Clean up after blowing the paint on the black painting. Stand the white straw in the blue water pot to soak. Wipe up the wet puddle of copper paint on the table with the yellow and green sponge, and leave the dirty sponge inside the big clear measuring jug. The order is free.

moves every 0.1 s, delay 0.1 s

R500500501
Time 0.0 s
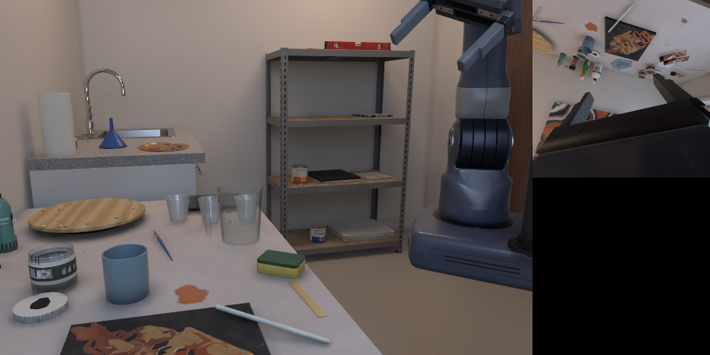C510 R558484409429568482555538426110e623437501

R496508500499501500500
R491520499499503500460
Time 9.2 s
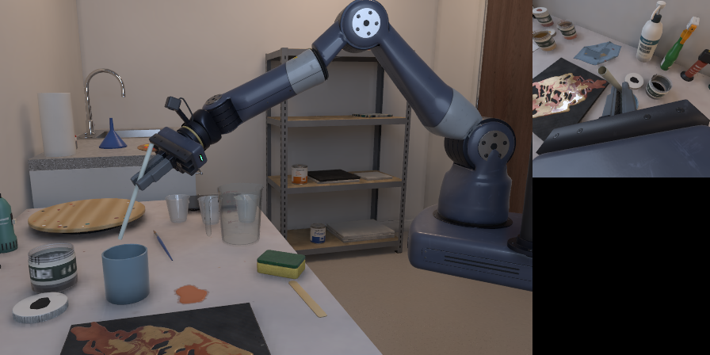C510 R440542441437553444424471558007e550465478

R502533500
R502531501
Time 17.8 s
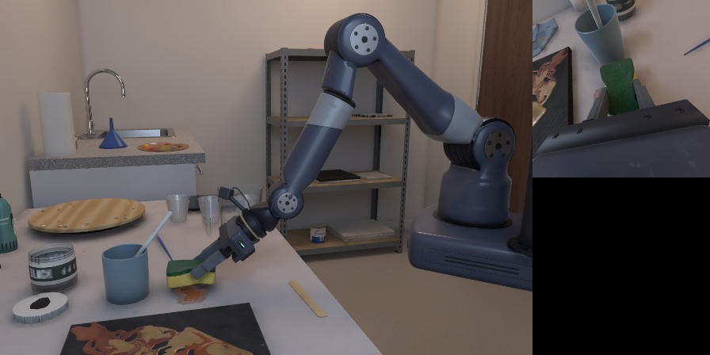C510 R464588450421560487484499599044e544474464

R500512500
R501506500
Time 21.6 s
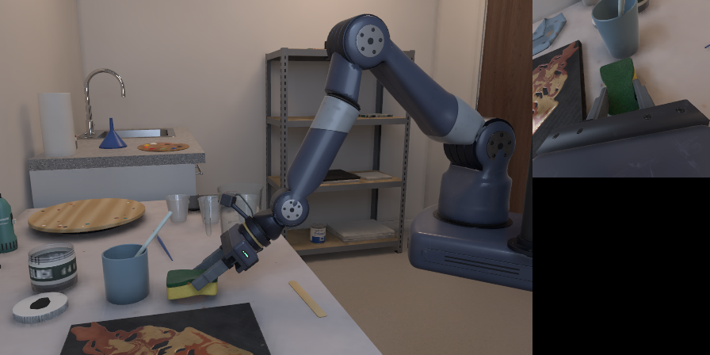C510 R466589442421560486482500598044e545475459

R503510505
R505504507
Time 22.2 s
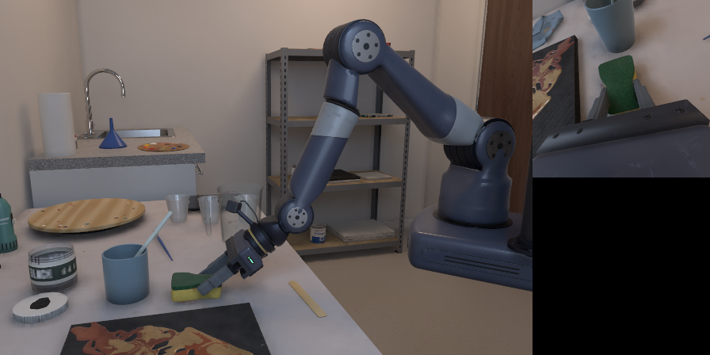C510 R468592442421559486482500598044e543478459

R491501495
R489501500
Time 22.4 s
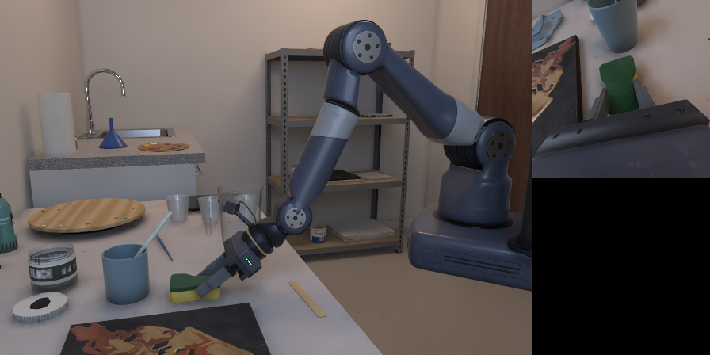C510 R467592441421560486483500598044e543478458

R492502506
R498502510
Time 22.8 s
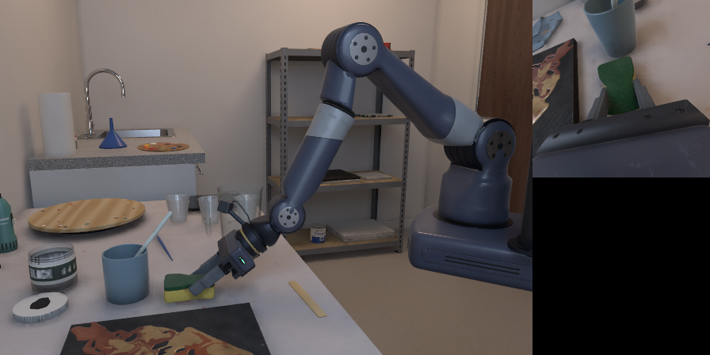C510 R464592443421560486482500598044e542479459

R510493505
R505483502
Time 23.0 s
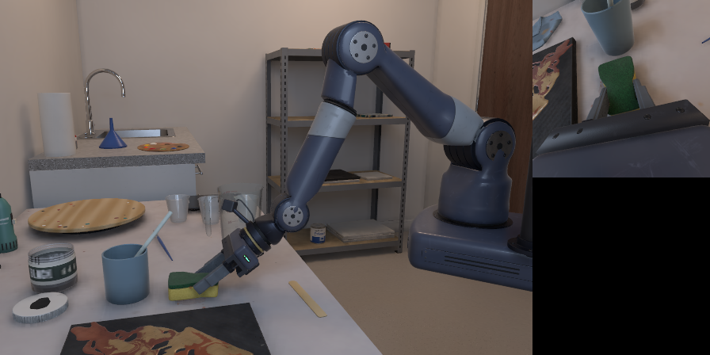C510 R467591444421560486482500598044e543478460

R501472500
R500466500
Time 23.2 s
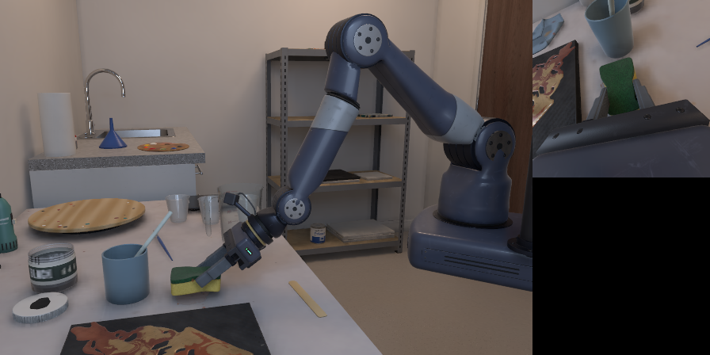C510 R467587445421560486482500598044e545475461

R501466500
R501472501
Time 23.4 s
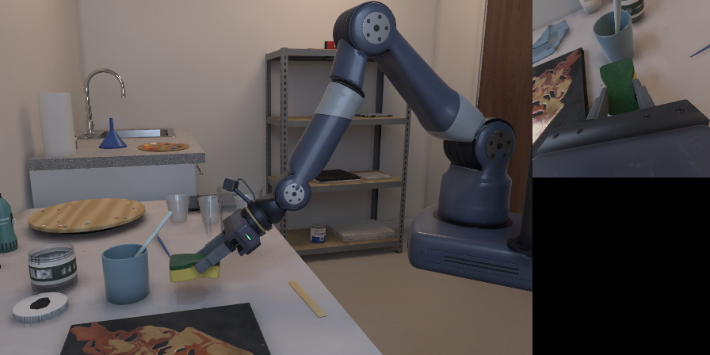C510 R467579445421560486482500598044e548469462

R501484501
hold
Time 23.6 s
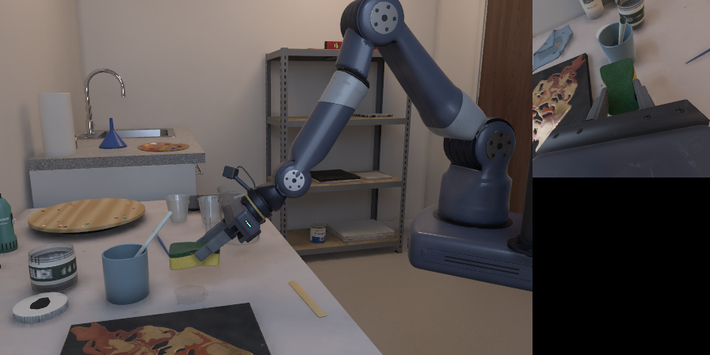C510 R467574445421560486482500598044e552465463

R501499500
hold
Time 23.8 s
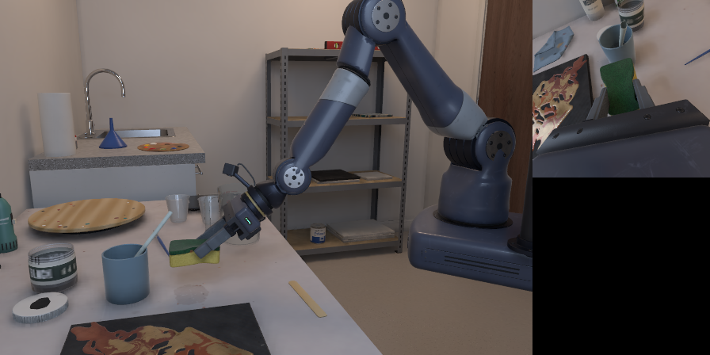C510 R467574445421560486482500598044e553464463

hold
R502487506500500496500
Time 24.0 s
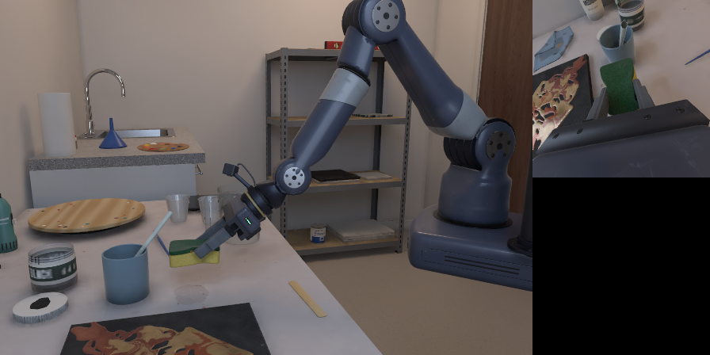C510 R467574444421560486482500598044e553464463

R504475513501499490500
R507472521503497482500
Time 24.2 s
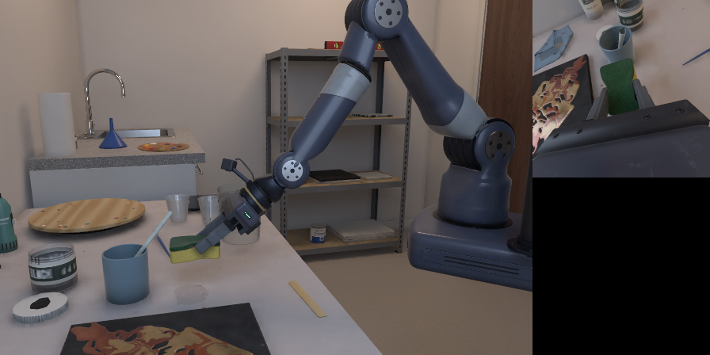C510 R467570446424564486482501598044e554462464

R509475526504496474500
R510477531505497471500
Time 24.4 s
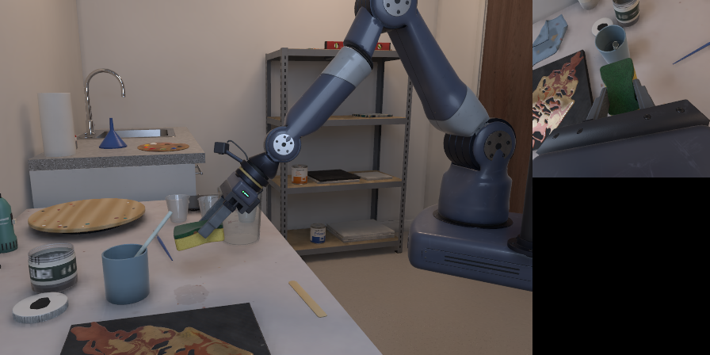C510 R469564451436575486480501598044e559457468

R512479533507497470500
R512480534507498470500
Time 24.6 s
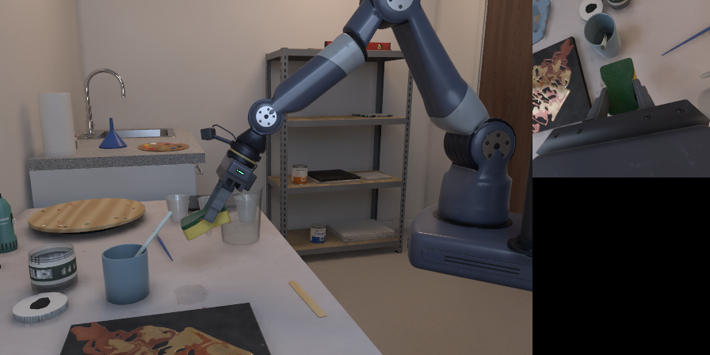C510 R471560458454588488478501598044e562454472

R513481534507499470500
R513482534508499470500
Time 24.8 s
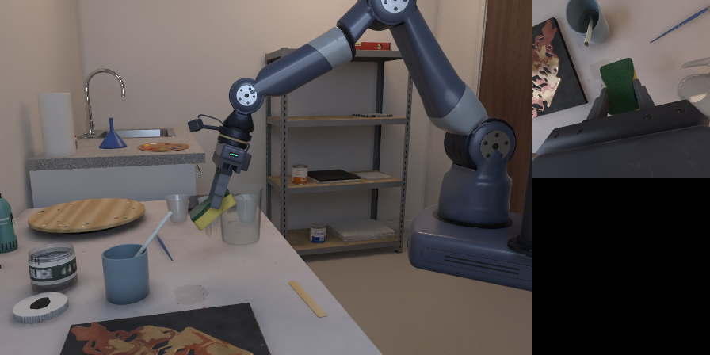C510 R474555465475597493477501597044e562454475

R513481534507500471500
R512479540505504477500
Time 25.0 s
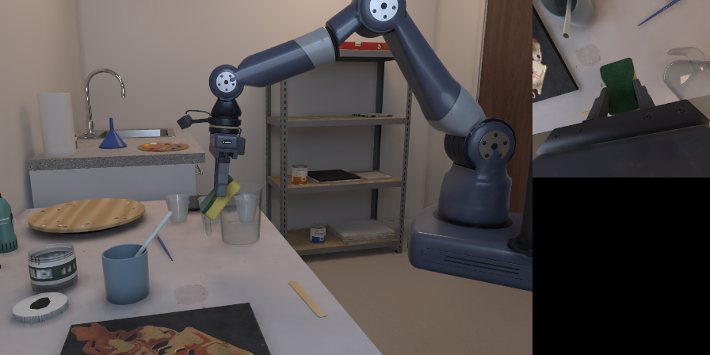C510 R477551473497600499477501597044e557457477

R510478545503507486500
R509478549502509494500
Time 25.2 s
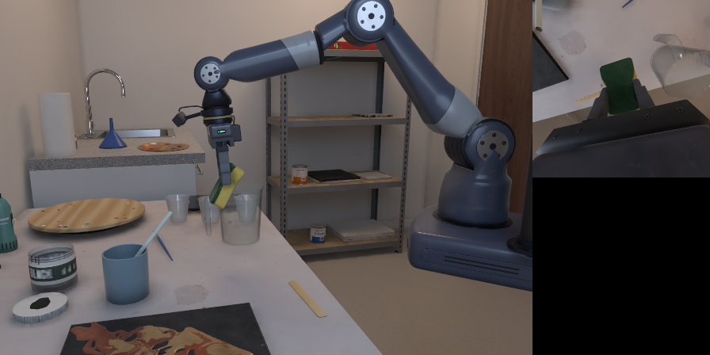C510 R479546482512599501481501598044e553461480

R508480549501510501500
R507482547500510503500
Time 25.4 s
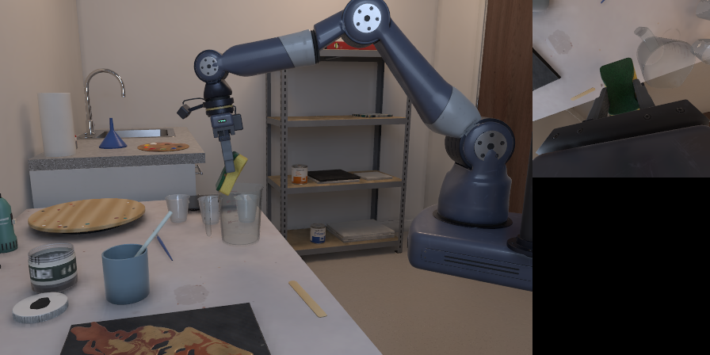C510 R480541493515599501488500599044e553462484

R507486546500509503500
R506492541501508502500
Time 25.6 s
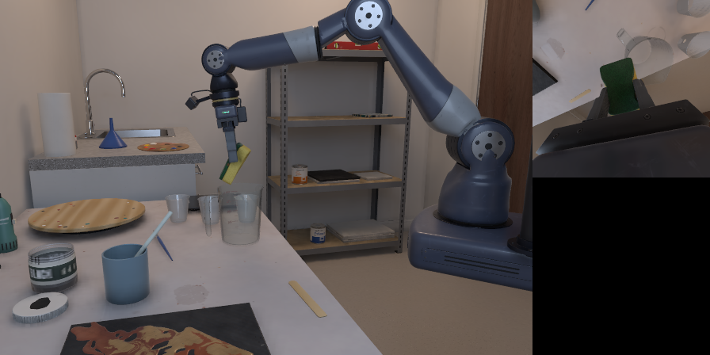C510 R482538503512599500496501600044e555460489

R506498535501507501500
R505503528500506499500
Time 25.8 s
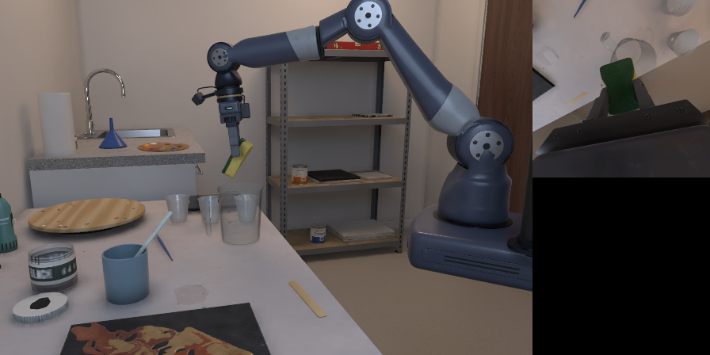C510 R483537512511599500501500600044e557459493

R504506520500504499500
R503505510
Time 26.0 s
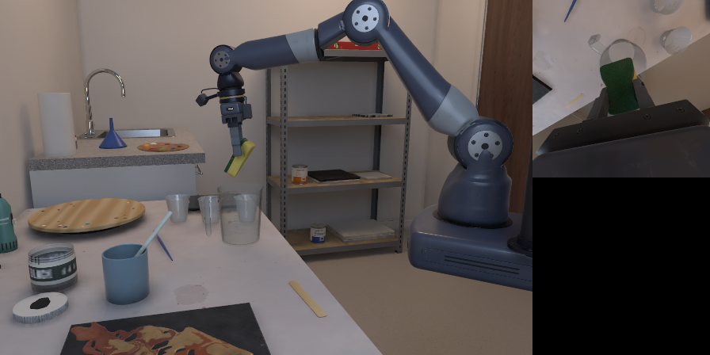C510 R484538517512599499506500600044e556460496

R502501503501501500500
hold
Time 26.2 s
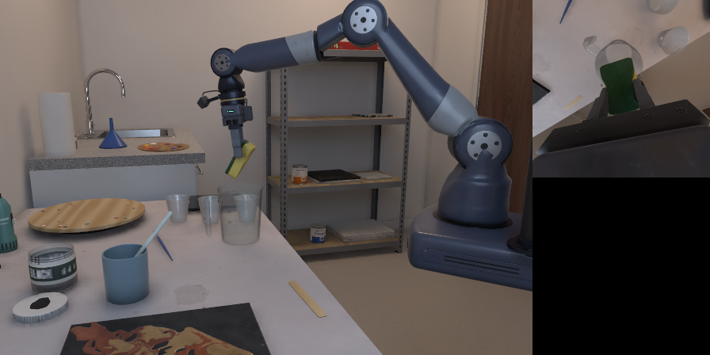C510 R484539519512599499506500600044e556460497

R501499499500500500500
R502501499
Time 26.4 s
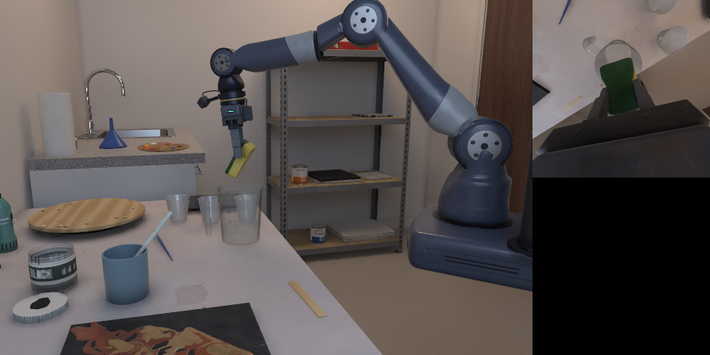C510 R484539519512599500507500600044e556460497

R503512499
R503524499
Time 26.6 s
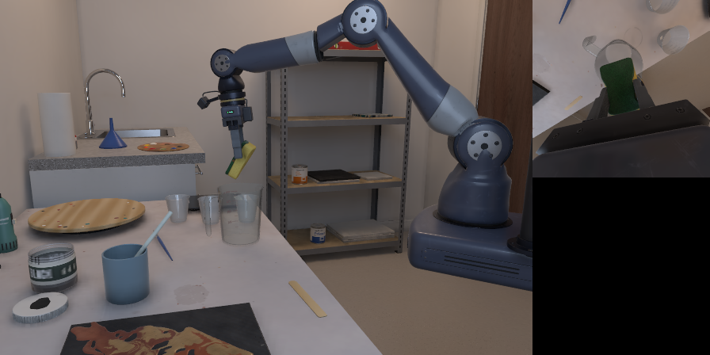C510 R484540519512599499507500600044e556460497

R502534500
R501539500
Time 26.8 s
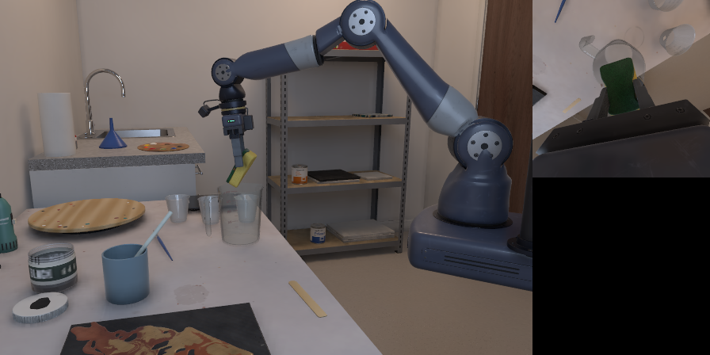C510 R484546518512599499507500600044e555461497

R501539500
R502538500
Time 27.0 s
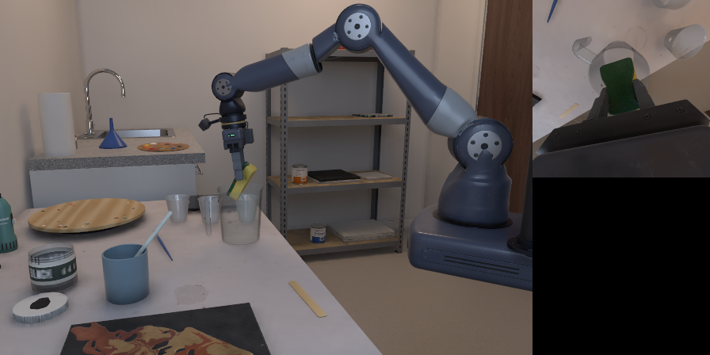C510 R484556518512599499507500600044e553463498

R501533500
R501529500
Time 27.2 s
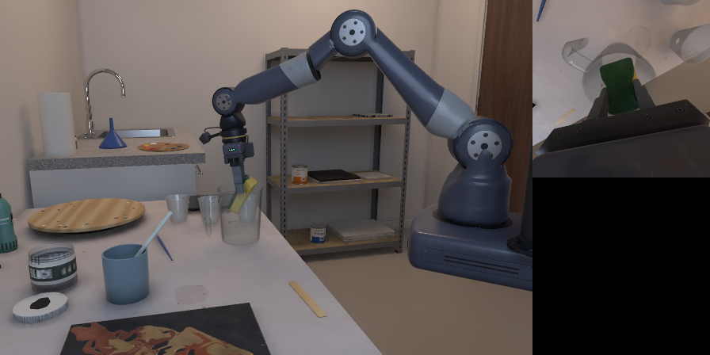C510 R485564518513599499507500600044e551466499

R501524500
R501519500
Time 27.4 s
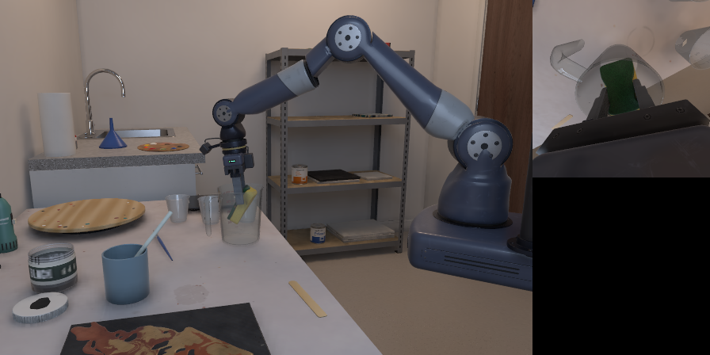C510 R484570518512599499507500600044e548469499

R502516500
R501511501500500500524
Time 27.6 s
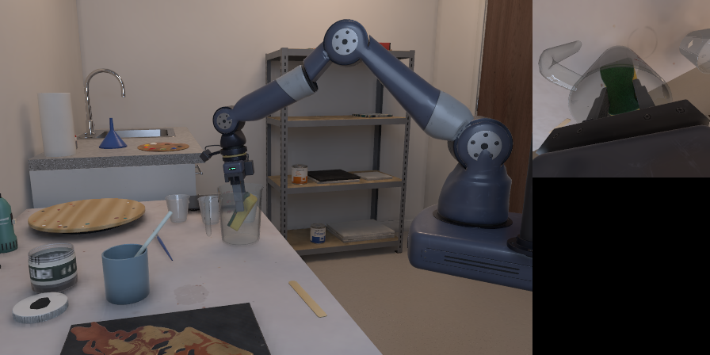C510 R485575518512599499507500600044e547471500

R501506501
R501501500
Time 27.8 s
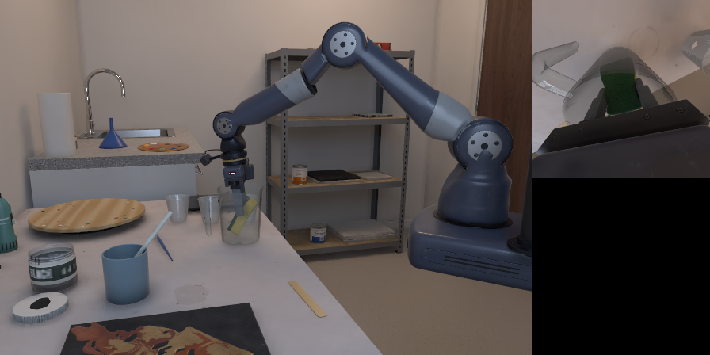C510 R485577518513599499507500600056e546472500

hold
hold
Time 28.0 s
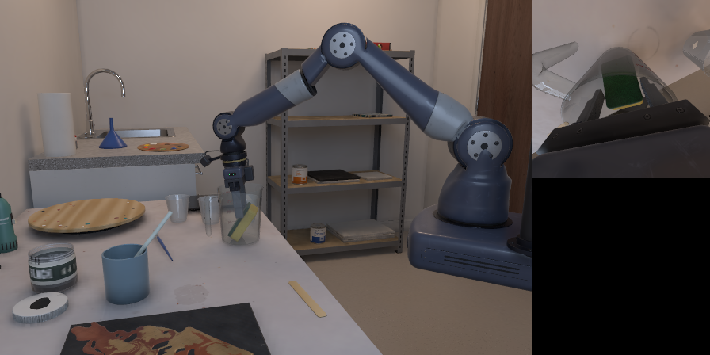C510 R485577518513599499507500600068e546473500

hold
hold
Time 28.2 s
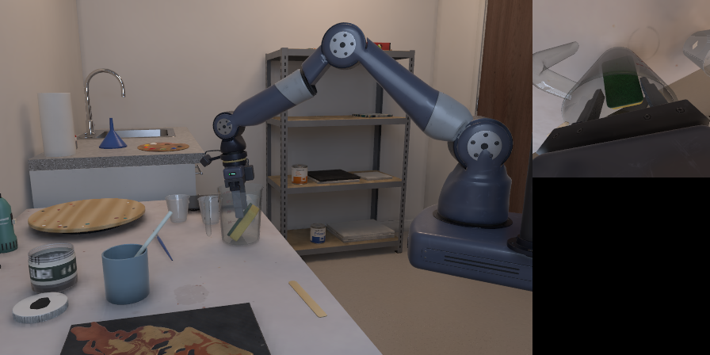C510 R485577518513599499507500600068e546473500

hold
hold
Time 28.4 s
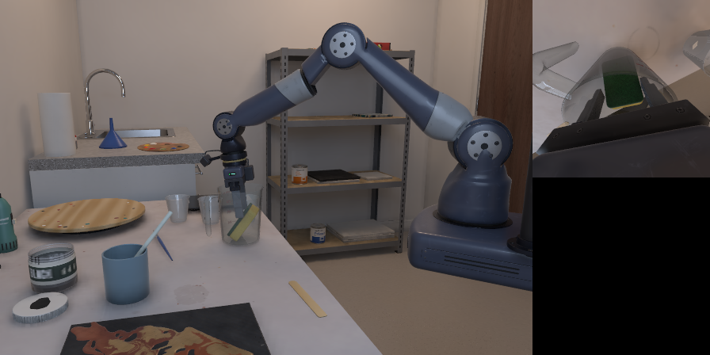C510 R485577518513599499507500600068e546473500

R502499500
hold
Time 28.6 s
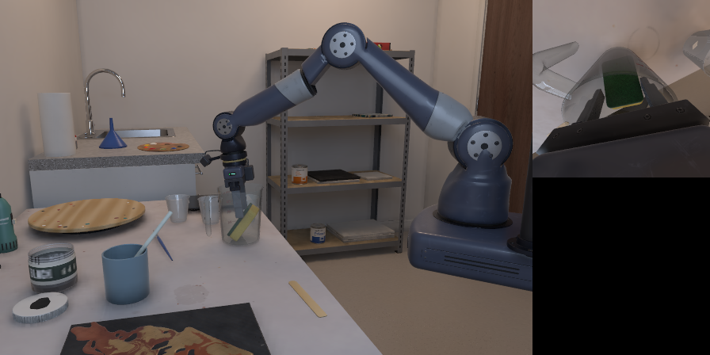C510 R485577518513599499507500600068e546473500

hold
hold
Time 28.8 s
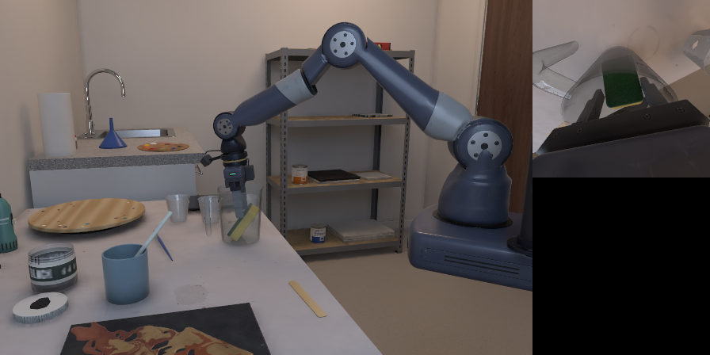C510 R485577518513599499507500600068e546472500

R501485500
R501471500
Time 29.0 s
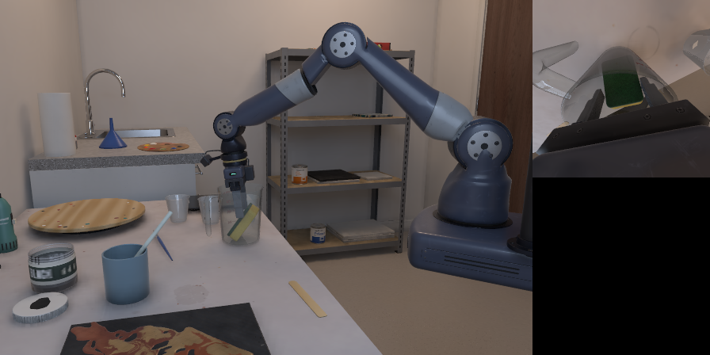C510 R485577518513599499507500600068e546472500

R502462500
R502459500
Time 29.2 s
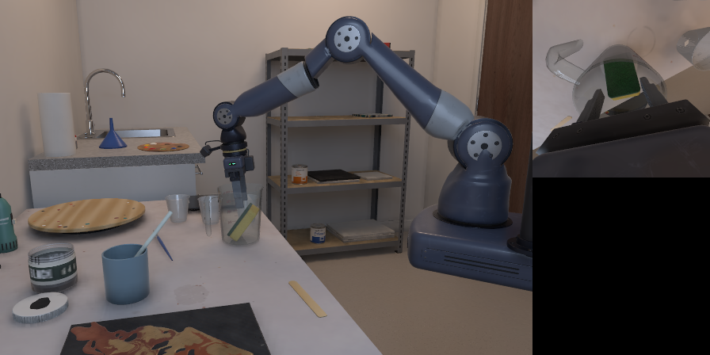C510 R485569518512599499507500600068e548470499

R501458501
R501462500
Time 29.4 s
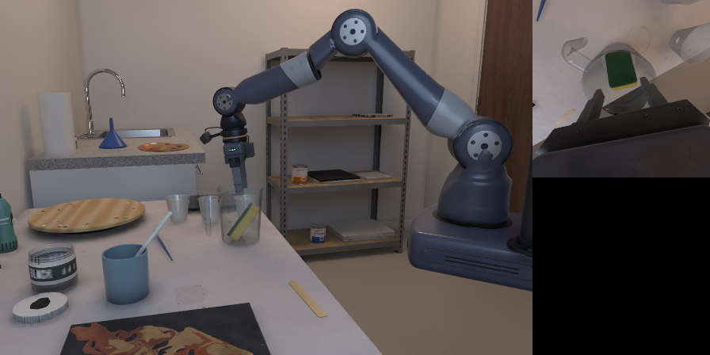C510 R485560518512599499507500600068e551466499

R502468500
R501472500500500500540
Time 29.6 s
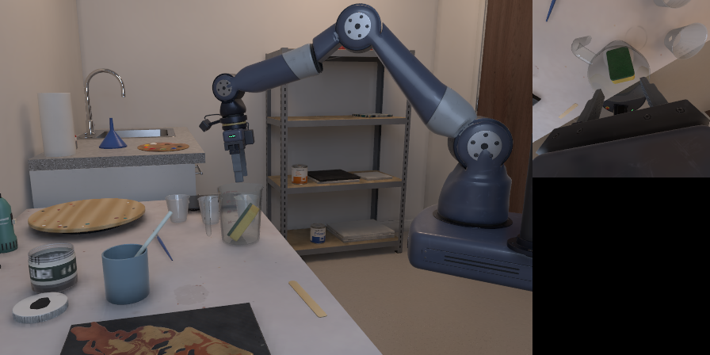C510 R485552518512599499507500600068e553463498

R501479500500500500540
R501483500500500500540
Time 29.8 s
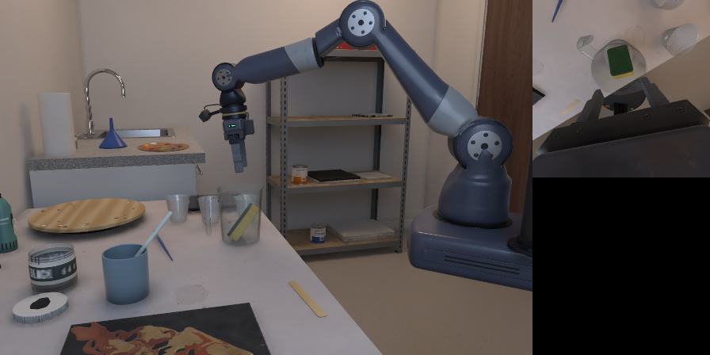C510 R485546518512599499507500600075e555462498

R502491500
hold
